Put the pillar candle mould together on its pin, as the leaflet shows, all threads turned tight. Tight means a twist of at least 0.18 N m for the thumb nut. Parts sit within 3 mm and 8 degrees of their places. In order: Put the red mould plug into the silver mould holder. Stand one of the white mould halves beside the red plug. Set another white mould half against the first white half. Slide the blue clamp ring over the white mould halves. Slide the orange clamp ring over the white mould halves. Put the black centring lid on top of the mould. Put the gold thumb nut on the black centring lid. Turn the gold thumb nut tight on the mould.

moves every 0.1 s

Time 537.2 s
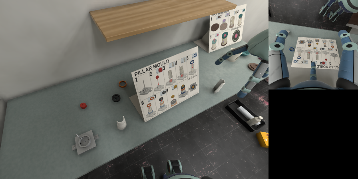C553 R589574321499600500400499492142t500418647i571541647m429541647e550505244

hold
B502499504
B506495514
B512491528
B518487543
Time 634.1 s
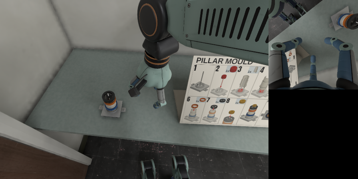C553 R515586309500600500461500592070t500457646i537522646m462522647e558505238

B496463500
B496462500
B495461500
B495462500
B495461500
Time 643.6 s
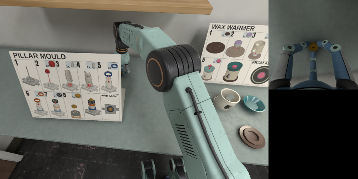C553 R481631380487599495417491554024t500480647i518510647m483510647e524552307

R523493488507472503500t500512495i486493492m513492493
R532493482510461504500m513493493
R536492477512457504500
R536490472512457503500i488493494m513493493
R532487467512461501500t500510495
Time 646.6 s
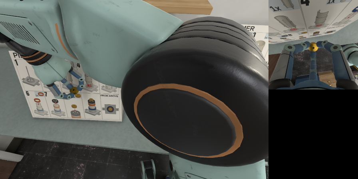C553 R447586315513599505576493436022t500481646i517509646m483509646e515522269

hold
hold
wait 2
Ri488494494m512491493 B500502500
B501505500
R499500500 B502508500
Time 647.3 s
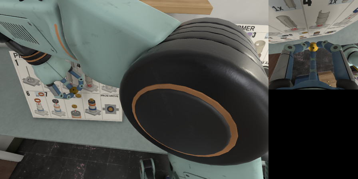C553 R447586315513599505577493436022t500481646i516510646m483509646e514522269

Rt500508496i490494495m511493494 B502510500
Rt500507497i493496496m509495495 B502512500
B502514500
B503517500
B503519499
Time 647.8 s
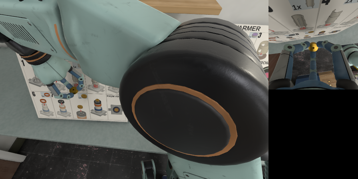C553 R447586315513599505577493436022t500481646i517510646m483509646e514522269

B503521499
B504523500
B505525500
B505527500
B505529500
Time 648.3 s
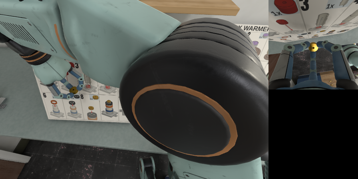C553 R447586315513599505577493436022t500481646i517510646m483509646e514522269

B505530500
B505532499
B505533499
B506535499
B506537500
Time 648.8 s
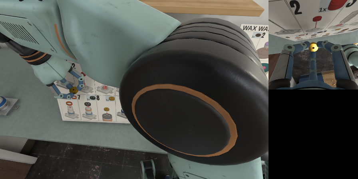C553 R447586315513599505577493436022t500481646i517510646m483509646e514522269

B506537500
B507538500
B507539499
B507540499
B507540499
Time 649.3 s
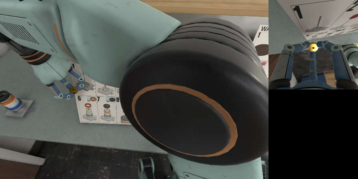C553 R447586315513599505577493436022t500481646i517510646m483509646e514522269

B507540500
Ri493495497 B506540500
B506540500
B507540499
B507541499
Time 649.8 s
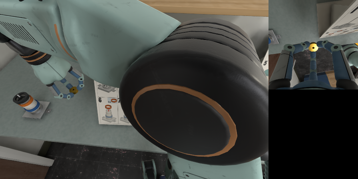C553 R447586315513599505577493436022t500481646i518509646m483509646e514522270

B507539499
B507539500
B506538500
B506537500
B506537499
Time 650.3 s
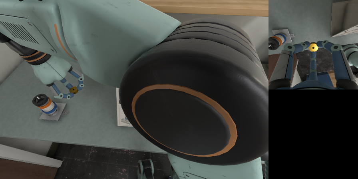C553 R447586315513599505577493436022t500481646i518509646m483509646e514522269

Ri492496497m507494496 B506536499
B506533500
B506532500
B505531500
B505530499
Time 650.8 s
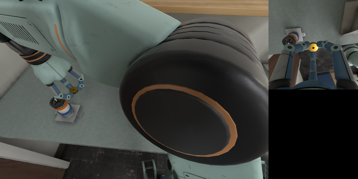C553 R447586315513599505577493436022t500481646i517509646m483509646e514522269

B505528499
B504525500
B504523500
B504521500
B503519500
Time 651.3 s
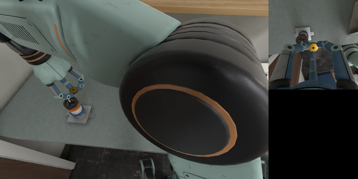C553 R447586315513599505577493436022t500481646i517509646m483509646e514522269

B503518500
B502515499
B502513499
B502510500
B502508500
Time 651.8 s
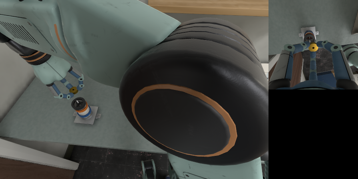C553 R447586315513599505577493436022t500481646i517509646m483509646e514522269

B501505500
hold
hold
hold
hold
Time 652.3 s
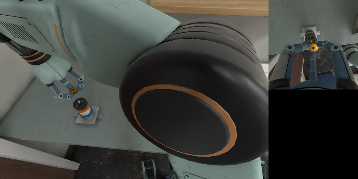C553 R447586315513599505577493436022t500481646i517509646m483509646e514522269

hold
R500506498
R499512497
R498515497
R499516497
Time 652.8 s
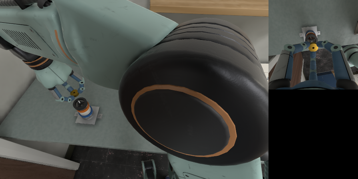C553 R447590314513599505577493436022t500481646i517509646m483509646e514522269

R499516496
R499515496
R499514498
R500512499
R500509500
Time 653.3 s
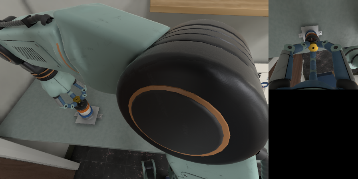C553 R446598313513599505577493436022t500481646i517509646m483509646e513523269

R500508500
R500507499
R500505499
Rt500509497i489494495m508495497
Rt500510496i488493494m509495496
Rt500511495i486493493m511494495
hold
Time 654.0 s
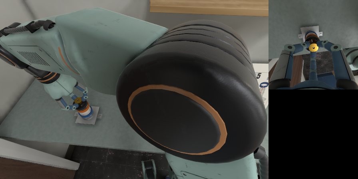C553 R446601313513599505577493436022t500481646i518509646m484509645e513523270

R499503499499504500500t500512495i485492492m513492494
R499503500499525501500t500513494i483490491m514491493
R499502501500547501500
R499503501500557500500i482492491
R499503502499560500500
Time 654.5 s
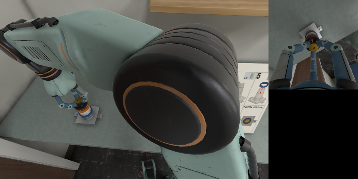C553 R446601313513599498529494405021t500482646i518508646m485510645e512525272

R499503502499560500500
R500503502499561500500
R500503502500561500500
R500503502500560500500
R501502502500562501500i481493490m512489493
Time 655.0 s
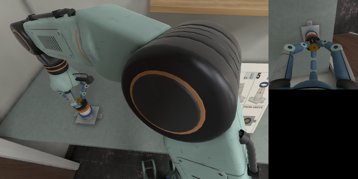C553 R446601314503599487427494432021t500482646i519509646m485510645e514525274

R501503502500561501500
R501502501500561501500
R501502501500561501500
R501502501499561501500
R501502501499560501500
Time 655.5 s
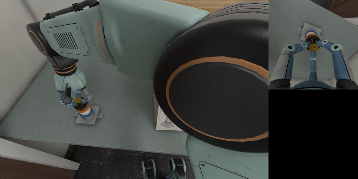C553 R447601314490599491407493536021t500482646i518509646m485509645e522519271

R501502501500561501500i480493490m511490493
R501502500500561500500
R500502500500561500500
R500502500500561501500
R500502500500561501500
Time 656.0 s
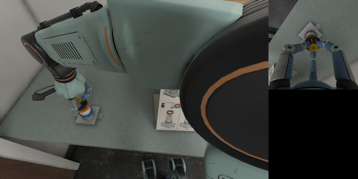C553 R447601313488599506493494600021t500481646i518509646m484508645e526516267

R500502499500559500500
R500502499500561500500
R500502499501561500500
R499502500501561500500
R499502500500560500500
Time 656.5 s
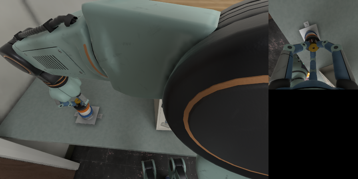C553 R447601313500599513586493551021t500481646i517510646m484508645e522517266

R499502500500561500500
R499502500500556500500
R499502499500536500500
R500502499
Rt501513494i482491491m513492494
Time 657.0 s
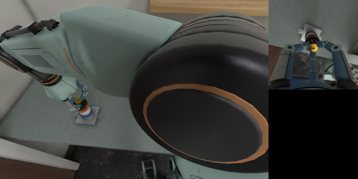C553 R446601313509599510597494477021t500482646i517510646m484508645e516521268

hold
Rt501510495i486493493m510494495
Rt500503499i495498498m503497499
R500501499500497499500t500499500i501501500m499500500
R501501499499477500500t500497500i502502500m497501500
R501502500498456501500
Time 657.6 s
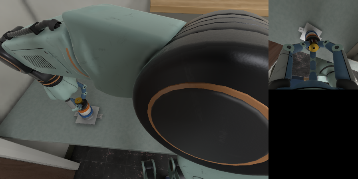C553 R447602313506599510600494500027t500479646i519512646m482509645e517520268

R501500501497446501500
R501499501497445500500
R500499501497444500500t500499500i501500500m499501500
R500499501497445499500
R501499501497445498500t500498500
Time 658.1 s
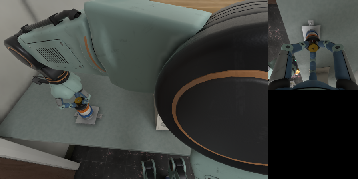C553 R447601313497600506551496586029t500478646i520512646m480510645e521518268

R500499501497444498500t500499501m499501501
R500499501498445497500t500499501m499501501
R500500501498444497500m499501501
R500500501499445497500t500499500
R500500501500445497500i501500500m500501500
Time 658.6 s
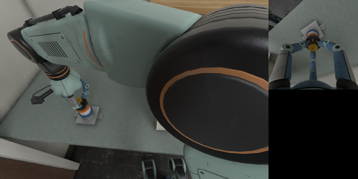C553 R447601313499600500452499587031t500476647i520512646m479511647e520520269

R500500500500445498500
R500500500500445499500
R500500500500445500500
R500500500500444500500
R500500500500444499500
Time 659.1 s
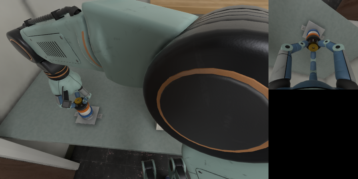C553 R447601313500600500400500503032t500476646i521512646m479512646e519520270

R500500500500444499500
R500500500500445500500
R500500500500444500500
R500500500501445500500
R500500500501444499500
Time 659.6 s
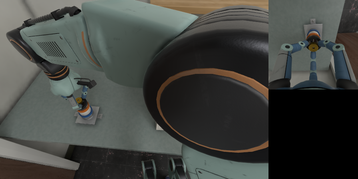C553 R447601313500600500447500415032t500476646i521512646m479512646e519520270

R500500500500444499500
R500500500500445500500
R500500500500446500500
R500499500500445499500
R500500500500444499500
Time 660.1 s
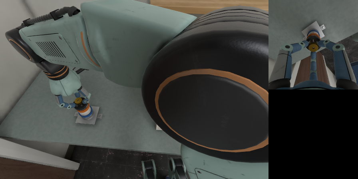C553 R447601313500600500545500411032t500476646i521512646m479512646e519520270

R500500500500448500500
R500500500500467500500
hold
R500500500500498500500
hold
hold
